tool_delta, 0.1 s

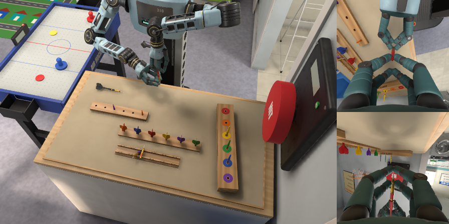R -57 1031 936, 75 22 -63, 62 9 78, 0, tips 19 -5 131, 19 8 131, -19 10 132, -19 -10 131. L -40 932 929, 7 99 -12, 54 6 84, 0, tips 19 8 130, 19 -9 131, -19 -6 130, -19 4 130. Base. Camera 1142, 0 81 58, 100 0 0

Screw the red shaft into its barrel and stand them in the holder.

R500500500t500503499i500496498m500493498r500506498 L503489501499501572499t500486493i500523487m500520489r500481489 B500500500
